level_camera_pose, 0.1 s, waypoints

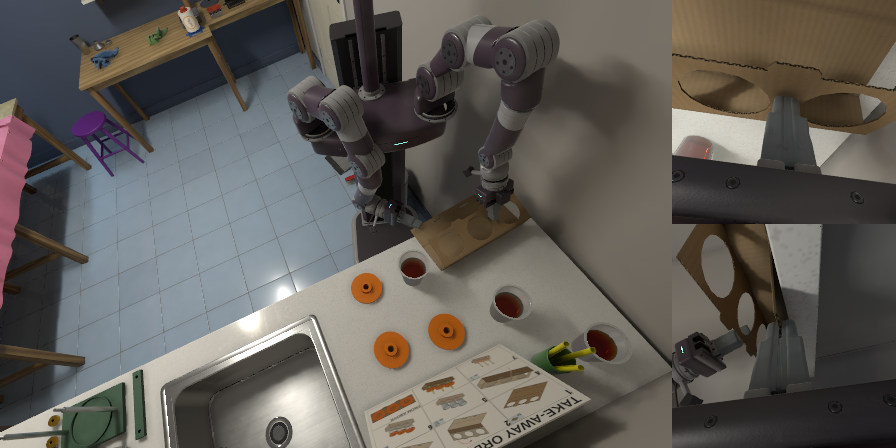R 109 990 546, 84 7 -54, -4 100 7, 1. L 329 902 509, 14 95 -28, 90 0 44, 0. Base. Camera 998, -16 85 50, 98 18 0
R527748387584507446496600507001 L582725377514595472590500544000 B500500500

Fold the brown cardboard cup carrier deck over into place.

R528743385582530451485594531000 L582731378504600492590500544000
